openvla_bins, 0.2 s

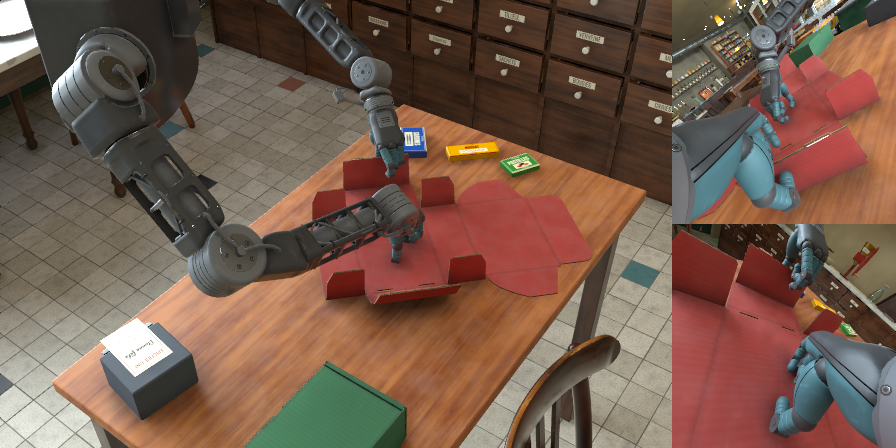R 135 53 1653, 6 76 65, 34 -63 70, 23, tips 14 21 105, 16 75 106, 6 44 73, -10 40 65. L 110 -113 1770, 10 87 48, -25 -45 86, 24, tips 17 -21 105, 16 -77 107, 6 -44 74, -10 -41 62. Base. Camera 1914, -5 -76 -65

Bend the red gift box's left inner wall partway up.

128 128 128 128 128 128 70 128 128 128 128 128 128 128 128 128 128 128 128 129 146 146 134 126 130 69 128 130 129 128 128 128 128 128 128 128 128 128 128 128 128
